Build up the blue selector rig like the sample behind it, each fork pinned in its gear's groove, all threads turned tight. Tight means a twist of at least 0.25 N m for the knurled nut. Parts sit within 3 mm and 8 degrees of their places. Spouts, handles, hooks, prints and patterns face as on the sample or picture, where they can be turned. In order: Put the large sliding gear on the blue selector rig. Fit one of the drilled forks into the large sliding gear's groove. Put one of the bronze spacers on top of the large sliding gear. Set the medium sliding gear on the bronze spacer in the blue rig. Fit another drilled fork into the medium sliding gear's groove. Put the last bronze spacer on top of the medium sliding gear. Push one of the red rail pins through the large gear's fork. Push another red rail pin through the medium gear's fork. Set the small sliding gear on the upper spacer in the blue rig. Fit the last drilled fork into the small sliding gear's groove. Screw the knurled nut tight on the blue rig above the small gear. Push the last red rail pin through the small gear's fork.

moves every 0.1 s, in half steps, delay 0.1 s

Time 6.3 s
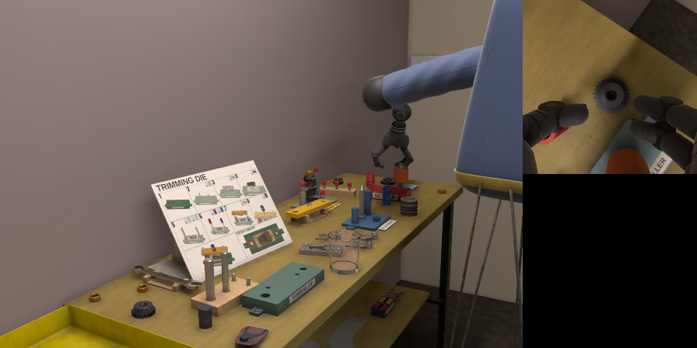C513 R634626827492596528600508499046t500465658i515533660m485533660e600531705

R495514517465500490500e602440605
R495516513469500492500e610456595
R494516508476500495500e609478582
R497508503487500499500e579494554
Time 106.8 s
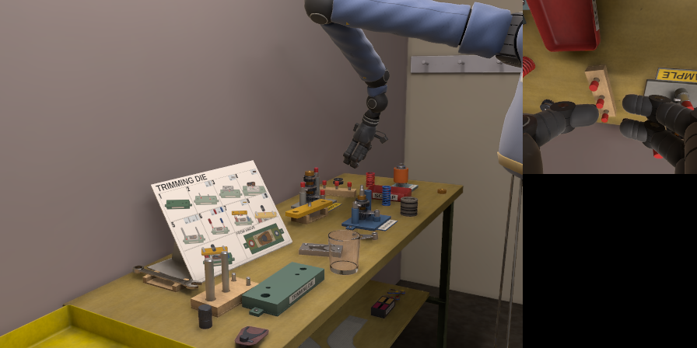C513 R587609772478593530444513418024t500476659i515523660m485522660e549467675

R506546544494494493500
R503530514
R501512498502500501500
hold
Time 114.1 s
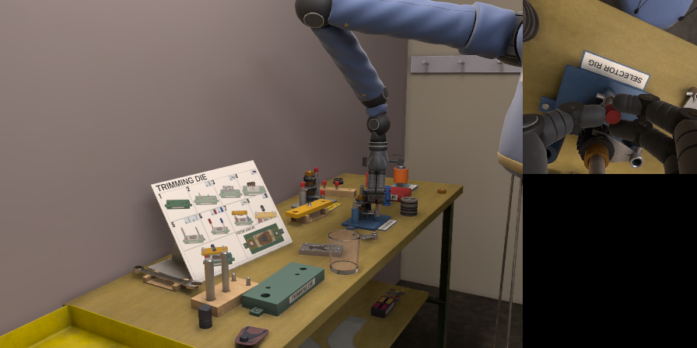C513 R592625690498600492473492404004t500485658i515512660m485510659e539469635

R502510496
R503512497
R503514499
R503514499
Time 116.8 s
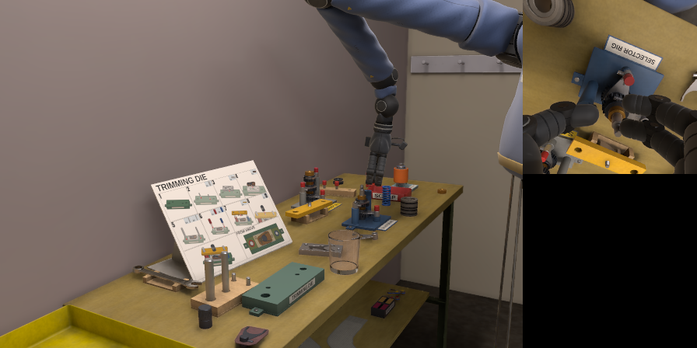C513 R590606702481597512475507404024t500476658i515523661m485522660e543454635

R485472600549494529500e493536534
R483480610547492522500e490552535
R481488620537492511500
R478494627527492503500
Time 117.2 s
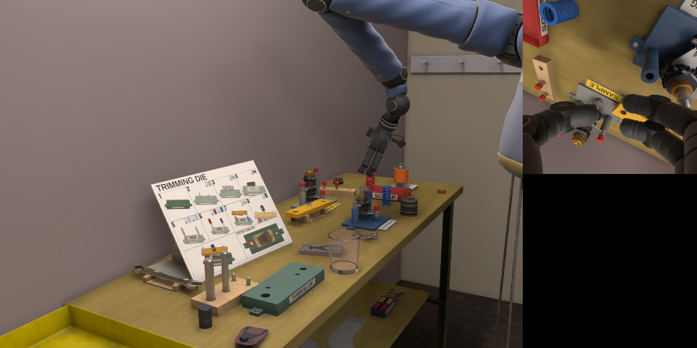C513 R586601725464584541476534409024t500476658i515523661m485522660e541462643

R476500631514492493500
R476506633500492485500e505528556
R476516633489492478500e513520574
R476524631482492475500e516528587
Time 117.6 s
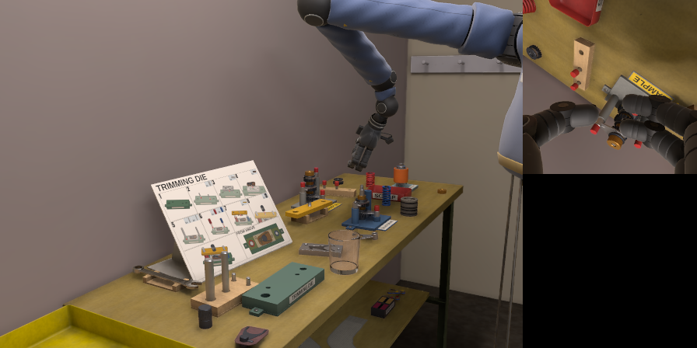C513 R580602754468585542485539409024t500476658i515523661m485522660e543467655

R478532616479492478500
R481538605482494482500
R487542575487496488500
R491540548493498495500
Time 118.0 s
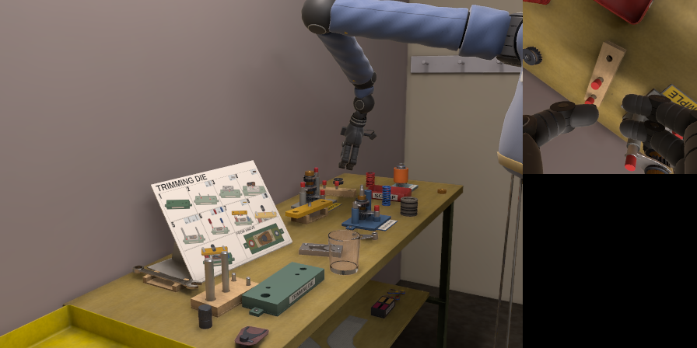C513 R576610778479594528495527404024t500476658i515523661m485522660e547475673

R497528523
R501516507500500500500
hold
hold
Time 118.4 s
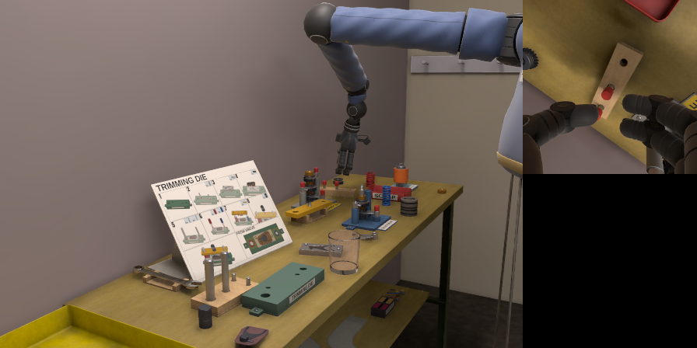C513 R575617783481595525496525403024t500476658i515523661m485522660e548479677

hold
R498506506494500498500
R493516512486500492500
R491526518472498484500
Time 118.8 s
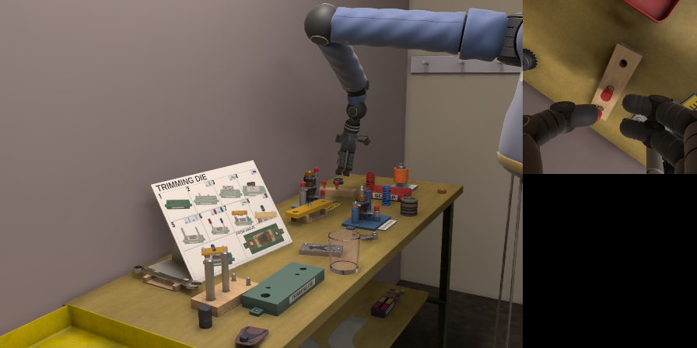C513 R574618783482596522496522403024t500476658i515523661m485522660e549480680

R487532521459498479500
R489534521457498478500
R493532517466500482500
R498528506482500491500
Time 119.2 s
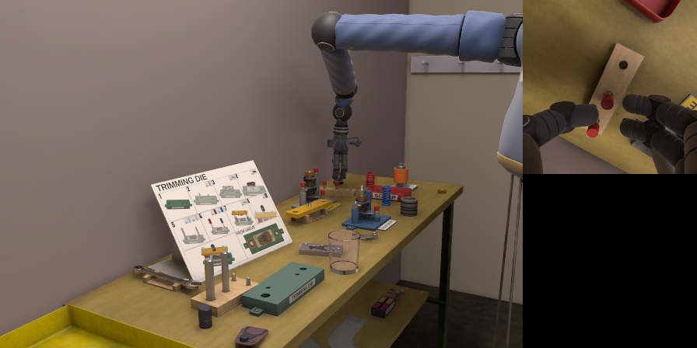C513 R572626787497600495499495400024t500476658i515523661m485522660e559486698

R501522498t500505500i500495500m500495500
R500516494
R504512495t500505500i500494500m500495500
Rt500503500i500494499m500494499
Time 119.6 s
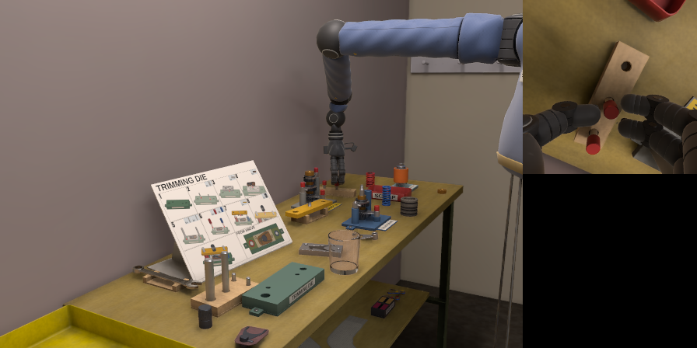C513 R572631787500600490498490400016t500480658i515519661m485519660e560490701

Rt500503500i500494499m500495499
Rt500503500i500495500m500495500
R501498498t500503500i500495500m500495500
Rt500499500i500500501m500495500
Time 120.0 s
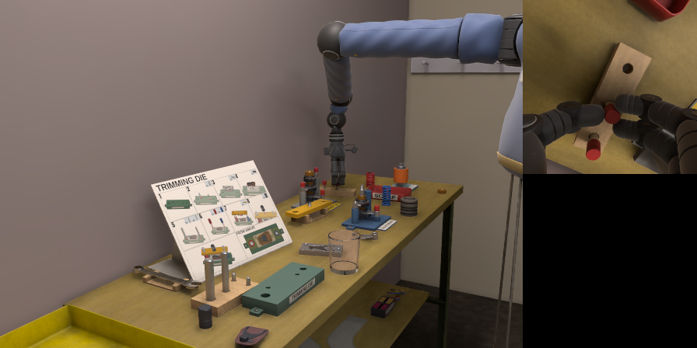C513 R572632788500600490498490400008t500483659i515513660m485513660e560490701

R502496496t500500499i500499500m500500499
Rt500502499i500498499m500499499
Rt500505498i500497498
Rt500504498m500498499
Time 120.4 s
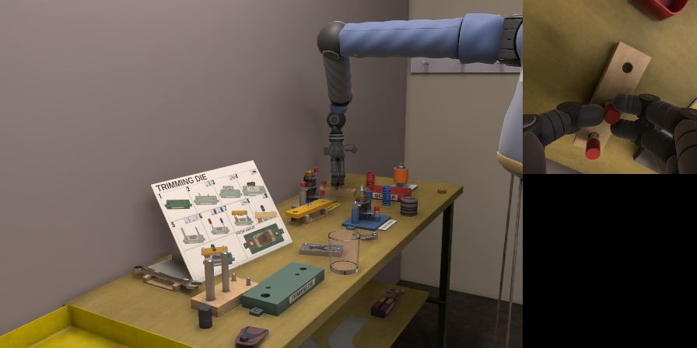C513 R572632788500600491498491400007t500483658i515512660m485512660e560490701

Rt500504498i500496498m500497499
hold
hold
R503490499t500504498m500497498
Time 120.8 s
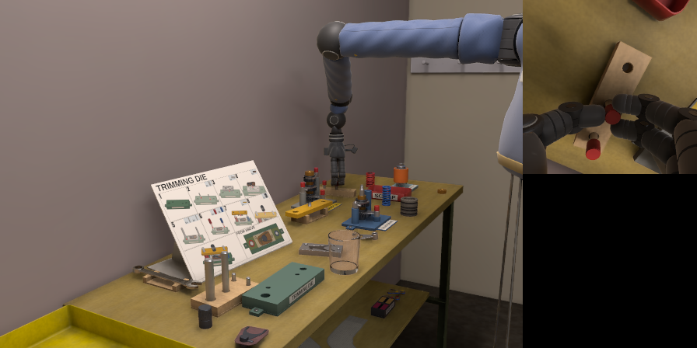C513 R572632788500600490498490400005t500484658i515511660m485512660e560490701

R503482497
R502468494
R501456492502500501500m500497499
R503442477509500504500
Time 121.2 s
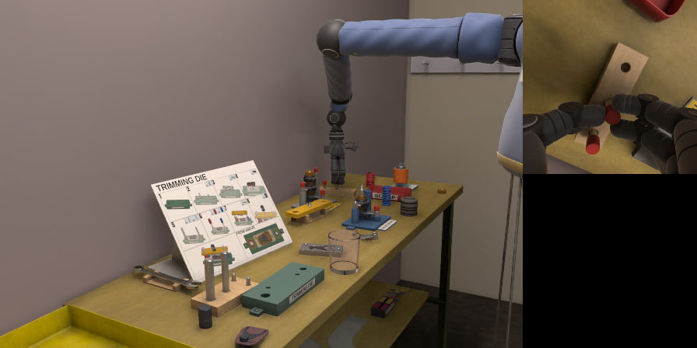C513 R572628787499600491498491400005t500484658i515511660m485511659e559486699

R503436460516498509500
R504440439524498514500
R504446426533498520500t500505498i500495498m500496498
R506454416542496524500
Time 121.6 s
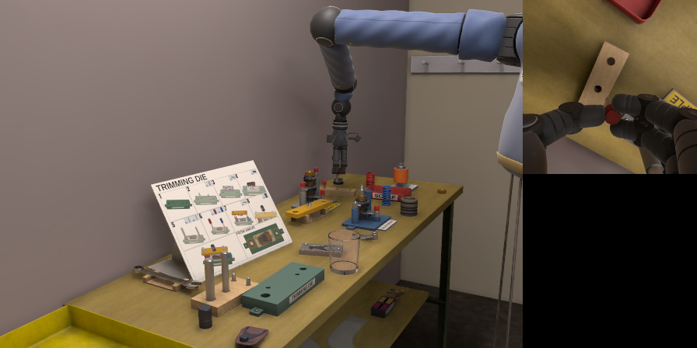C513 R572616778491599505499505400005t500484658i515511660m485511660e549476678

R508462412546496525500
R509468404545494527500m500496498
R509470400542492528500e470504388
R507472393534492523500e478506400
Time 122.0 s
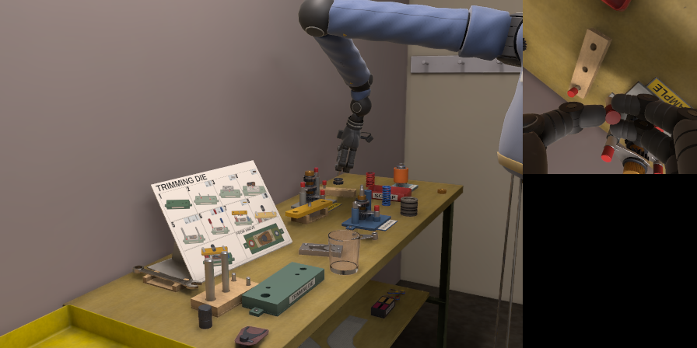C513 R572608760471589536499537407004t500485658i515511660m485511660e541473651

R506474386523490518500
R506476381508490508500
R505478379496488498500
R501480382482488491500e507444451
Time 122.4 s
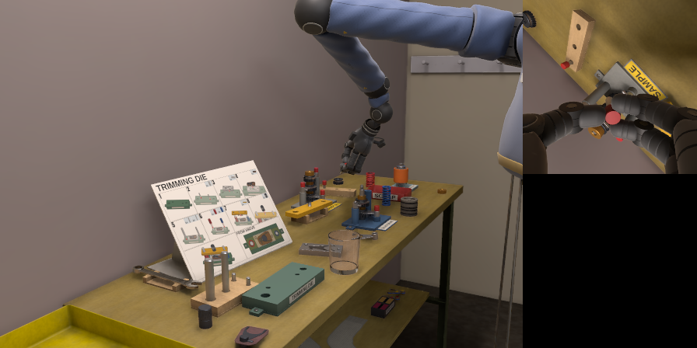C513 R573603736460580545501549413004t500485658i515511660m485511660e538470632

R502484386472488480500e515428459
R498490393462488471500e516428457
R497494402458488465500e515444459
R498500406458490461500e512460460
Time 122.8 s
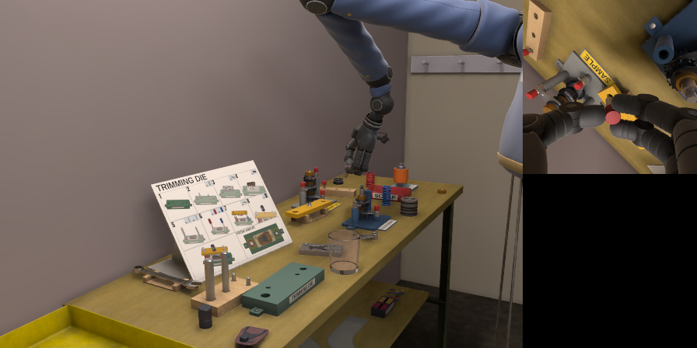C513 R573601712470592524515529406004t500485658i515511660m485511660e541455622

R497506408458492461500
R496516414465494464500
R499524428473496471500
R501530446482496482500
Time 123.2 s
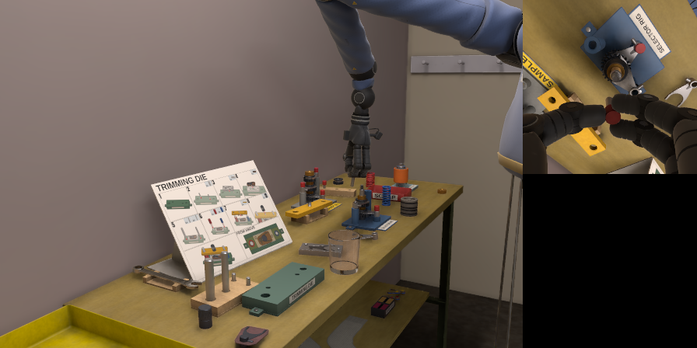C513 R573604692495600498523499403004t500485658i515511660m485511660e542454613

R500532468489498489500
R502524484
R501516492
R502506496
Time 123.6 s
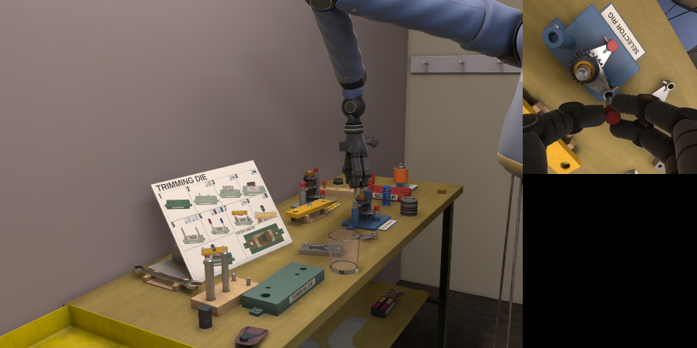C513 R573611686502600491524491403004t500485658i515511660m485511660e541459612

hold
hold
R503500499
R504506502
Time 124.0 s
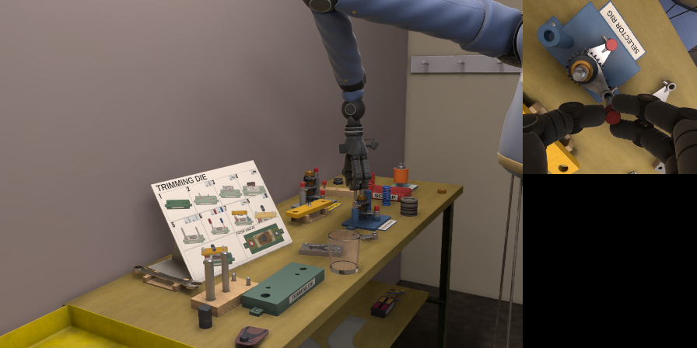C513 R573612686501600491524491403004t500485658i515511660m485511660e540460613

R504510502
R503510499
R502510496
R502510496
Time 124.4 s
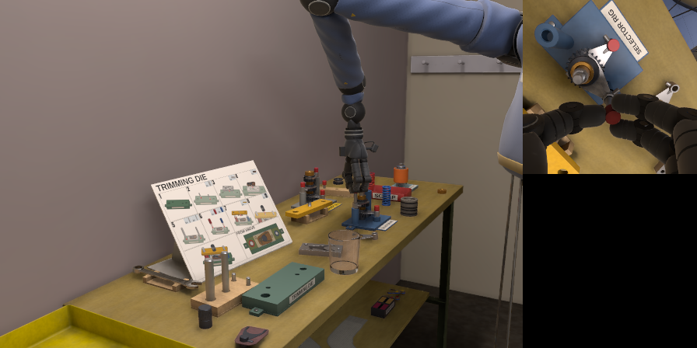C513 R573614686502600491524491403004t500485658i515511660m485511660e540462613

R502510496
R501508498
R501508498
R503510499
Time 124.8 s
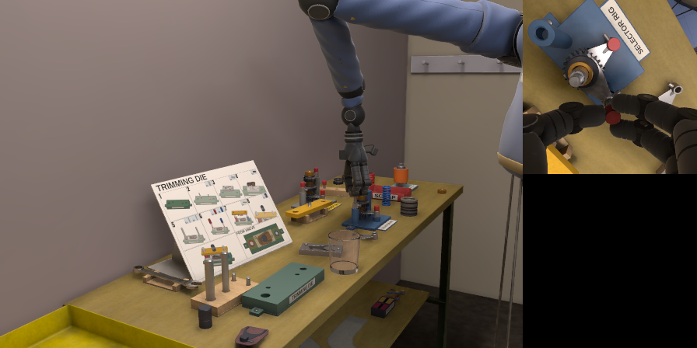C513 R573617686502600491524491403004t500485658i515511660m485511660e539464614

R503512497e497512512
R503514497
R503514499
R503514497
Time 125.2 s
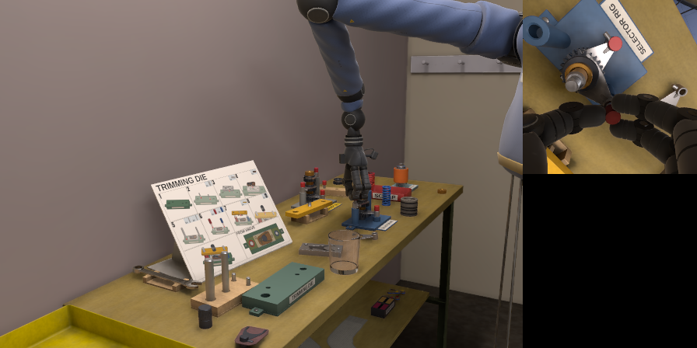C513 R573621686502600491524491403004t500485658i515511660m485511660e539467615

hold
R501500498
R501498498
hold
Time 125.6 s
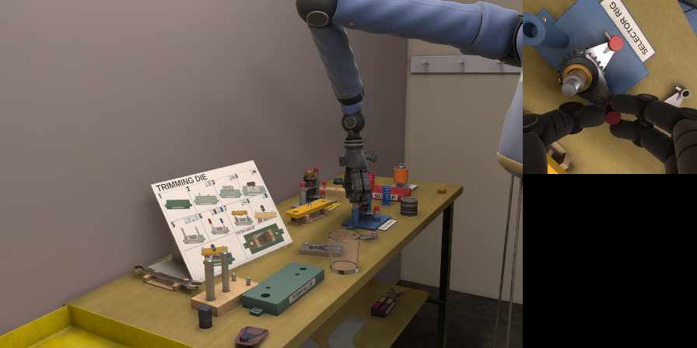C513 R573622686502600491524491403004t500485658i515511660m485511659e538468615

hold
Ri500497498m500497499
Rt500501499i500501499m500501499
Rt500497500i500506500m500506500
Rt500495500i500507500m500507500
Rt500495501i500507501m500507501
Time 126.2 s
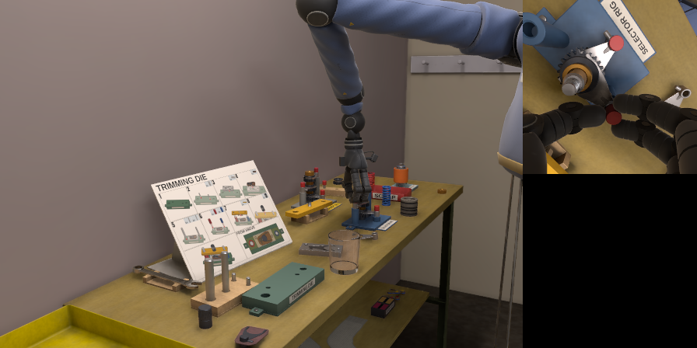C513 R573622686502600491524491403010t500483658i515515659m485515659e538468615

Ri500506501m500505501
Ri500502500m500502500
hold
R503494499t500497500i500502500m500502500
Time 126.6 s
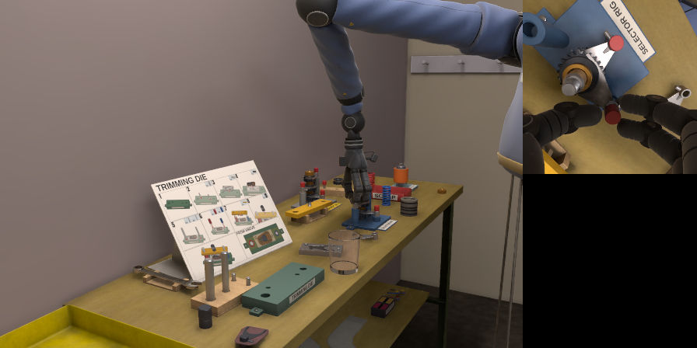C513 R573622686502600491524491403018t500479659i515519660m485519660e538468615

R503488499
R503474499
R504454502503500503500
R505436513507500509500t500494500i500507500m500507500
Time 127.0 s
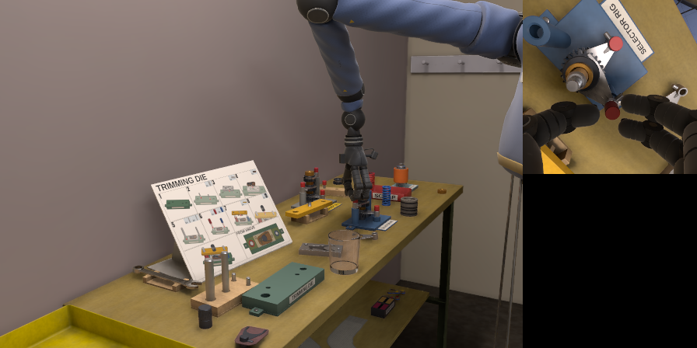C513 R573617687501600492524492403022t500477659i515521660m485521660e539464614

R505424530515502517500t500488501i500512500m500513500
R508426549524504525500e514450503
R512434565533506535500t500493500
R513448579540506540500t500497500
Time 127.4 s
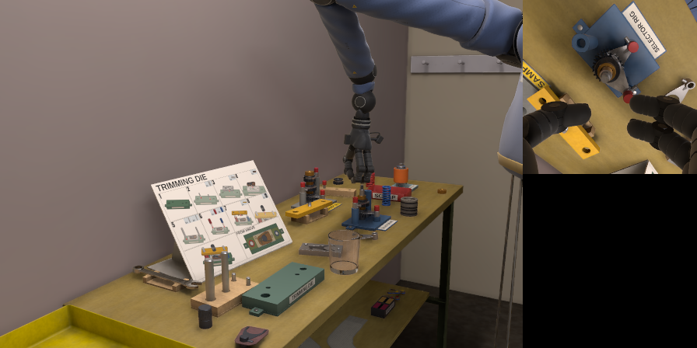C513 R574602697482598509521513403044t500466659i515532660m485533660e542453615

R512466591542508539500
R512476602542510535500t500499500e487542557
R512482613536512528500e487550568
R513488622528514520500e489552569
